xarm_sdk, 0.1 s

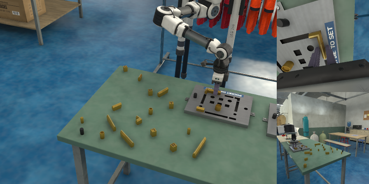R 685 134 32, 0 0 -100, -100 7 0, 18. Base. Camera 2035 154 927, -78 -25 -57, -31 95 1
arm.set_servo_cartesian([685.4, 133.8, 32.3, 179.7, 0.0, -93.9])
arm.set_gripper_position(141)
base.move(0.0, 0.0, 0.0)

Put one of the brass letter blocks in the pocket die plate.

arm.set_servo_cartesian([685.4, 133.9, 41.3, 179.7, -0.1, -93.9])
arm.set_gripper_position(203)
base.move(0.0, 0.1, 0.0)
